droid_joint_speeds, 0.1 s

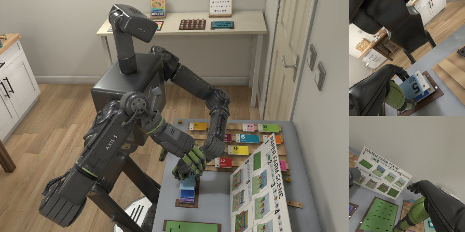R joints 120 86 -70 137 100 -100 52, 302 -308 420, 0 0 -100, 100 0 0, 96, tips 15 -12 123, 21 106 124, 4 106 125, -13 107 122, -28 104 102. L joints 56 4 -84 92 93 -90 -86, 239 -75 64, -1 -2 -100, 99 15 -1, 55, tips 15 -11 125, 24 -81 125, 6 -80 126, -10 -41 61, -21 -40 55. Torso joints 473. Base. Camera 506 -874 1069, -27 73 -63, 95 30 -7

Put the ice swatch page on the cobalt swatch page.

[0.00, 0.00, 0.00, 0.00, 0.00, 0.00, 0.00, 0.00, 0.000, 0.000, 0.000, 0.000, 0.000, 0.000, 0.000, 0.000, 0.000, 0.000, 0.000, 0.000, 0.000, 0.000, 0.000, -0.01, 0.01, -0.01, 0.02, -0.01, 0.01, 0.01, 0.58, 0.000, 0.000, 0.000, 0.000, 0.000, 0.000, 0.000, 0.000, 0.000, 0.000, 0.000, 0.000, 0.000, 0.000, 0.000, 0.000, 0.000, 0.000, 0.00]
